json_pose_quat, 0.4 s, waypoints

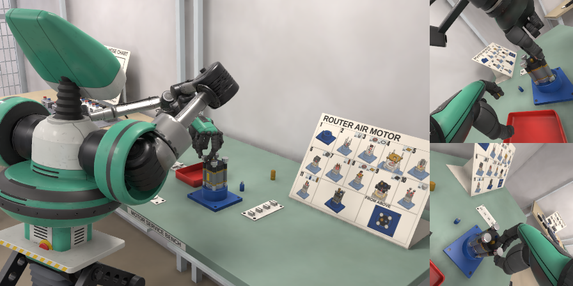R 480 -127 154, -19 1 -98, -11 -99 1, 13, tips 15 32 124, 24 61 125, 6 61 125, -10 43 56, -22 41 51. L 623 -52 120, 5 -34 -94, -12 93 -34, 68, tips 15 -5 125, 24 -88 125, 6 -88 125, -10 -40 66, -22 -39 60. Base. Camera -747 -883 722, 81 48 -34, 51 -86 1
{"right": {"position": [0.480, -0.127, 0.154], "rotation": [0.001, -0.994, 0.055, 0.094], "gripper": 0.013, "thumb": [0.015, 0.032, 0.124], "index": [0.024, 0.061, 0.125], "middle": [0.006, 0.061, 0.125], "ring": [-0.010, 0.043, 0.056], "little": [-0.022, 0.041, 0.051]}, "left": {"position": [0.623, -0.052, 0.120], "rotation": [0.014, -0.061, 0.983, -0.172], "gripper": 0.068, "thumb": [0.015, -0.005, 0.125], "index": [0.024, -0.088, 0.125], "middle": [0.006, -0.088, 0.125], "ring": [-0.010, -0.040, 0.066], "little": [-0.022, -0.039, 0.060]}, "base": [0.000, 0.000, 0.000]}

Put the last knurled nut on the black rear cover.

{"right": {"position": [0.479, -0.128, 0.154], "rotation": [0.000, -0.993, 0.070, 0.094], "gripper": 0.000, "thumb": [0.014, 0.032, 0.124], "index": [0.024, 0.060, 0.125], "middle": [0.006, 0.060, 0.125], "little": [-0.021, 0.041, 0.051]}, "left": {"position": [0.622, -0.051, 0.120], "thumb": [0.015, -0.004, 0.125], "little": [-0.021, -0.039, 0.060]}}
